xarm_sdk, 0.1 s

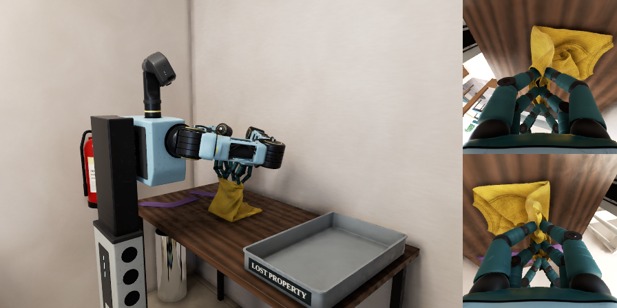R 434 -50 179, -23 26 -94, -97 -1 24, 0, tips 18 -11 131, 19 6 133, -19 6 132, -19 -4 132. L 432 53 179, -23 -26 -94, 97 0 -24, 0, tips 18 12 131, 19 -4 131, -19 -6 132, -19 4 132. Base. Camera -483 -1104 562, 63 75 -18, 77 -64 0
right.set_servo_cartesian([433.9, -49.8, 178.7, 165.7, 14.5, -93.3])
right.set_gripper_position(3)
right.move_thumb(18.3, -10.8, 130.6)
right.move_index(18.6, 5.7, 132.6)
right.move_middle(-18.6, 6.3, 132.1)
right.move_ring(-18.6, -3.6, 132.3)
left.set_servo_cartesian([431.7, 52.9, 179.4, -165.5, 14.6, 93.5])
left.set_gripper_position(1)
left.move_thumb(18.3, 12.4, 131.0)
left.move_index(18.6, -3.9, 131.3)
left.move_middle(-18.6, -6.0, 131.8)
left.move_ring(-18.6, 4.0, 132.2)
base.move(0.0, 0.0, 0.0)

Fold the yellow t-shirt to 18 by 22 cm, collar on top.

right.set_servo_cartesian([461.5, -50.4, 161.1, 165.7, 14.5, -93.8])
right.set_gripper_position(0)
right.move_thumb(18.4, 5.4, 123.1)
right.move_index(18.6, -22.9, 115.6)
right.move_middle(-18.6, -20.3, 116.4)
right.move_ring(-18.6, 23.4, 115.5)
left.set_servo_cartesian([459.3, 52.2, 160.7, -165.5, 14.5, 94.0])
left.set_gripper_position(0)
left.move_thumb(18.4, -4.6, 123.3)
left.move_index(18.6, 20.2, 116.5)
left.move_middle(-18.6, 19.2, 116.4)
left.move_ring(-18.6, -22.6, 115.7)
base.move(0.0, -0.1, 0.0)
